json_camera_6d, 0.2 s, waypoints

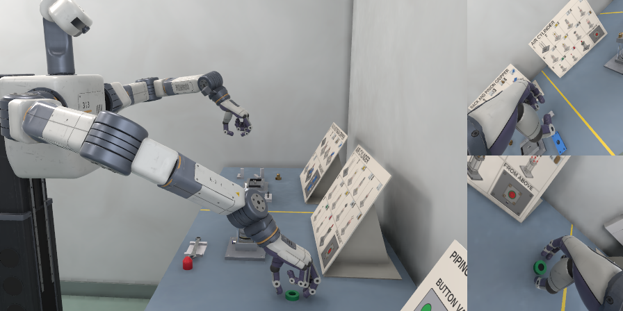R 135 305 967, 1 98 20, 100 1 -9, 45, tips 15 17 124, 23 77 126, 6 76 126, -10 40 66, -22 39 60. L 14 -67 1535, 1 98 20, -96 -5 27, 14, tips 18 -26 107, 18 -68 108, 6 -43 74, -10 -41 66, -21 -39 60. Base. Camera 517, -1 -98 -20
{"right": {"position": [0.135, 0.305, 0.967], "rotation": [0.092, -0.202, 0.975, 0.996, 0.012, -0.091], "gripper": 0.045, "thumb": [0.015, 0.017, 0.124], "index": [0.023, 0.077, 0.126], "middle": [0.006, 0.076, 0.126], "ring": [-0.010, 0.040, 0.066], "little": [-0.022, 0.039, 0.060]}, "left": {"position": [0.014, -0.067, 1.535], "rotation": [-0.273, 0.192, -0.943, -0.962, -0.046, 0.269], "gripper": 0.014, "thumb": [0.018, -0.026, 0.107], "index": [0.018, -0.068, 0.108], "middle": [0.006, -0.043, 0.074], "ring": [-0.010, -0.041, 0.066], "little": [-0.021, -0.039, 0.060]}, "base": [0.000, 0.000, 0.000]}

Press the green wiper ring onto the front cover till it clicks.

{"right": {"position": [0.135, 0.310, 0.968], "rotation": [0.093, -0.202, 0.975, 0.996, 0.011, -0.092], "gripper": 0.045, "thumb": [0.015, 0.016, 0.125], "index": [0.024, 0.077, 0.126], "middle": [0.006, 0.076, 0.126], "ring": [-0.010, 0.040, 0.067], "little": [-0.021, 0.039, 0.060]}, "left": {"position": [0.013, -0.067, 1.535], "rotation": [-0.273, 0.192, -0.943, -0.962, -0.045, 0.269], "gripper": 0.014, "thumb": [0.018, -0.026, 0.107], "index": [0.018, -0.068, 0.108], "middle": [0.006, -0.044, 0.074], "ring": [-0.010, -0.041, 0.066], "little": [-0.021, -0.039, 0.059]}, "base": [0.000, 0.000, 0.000]}
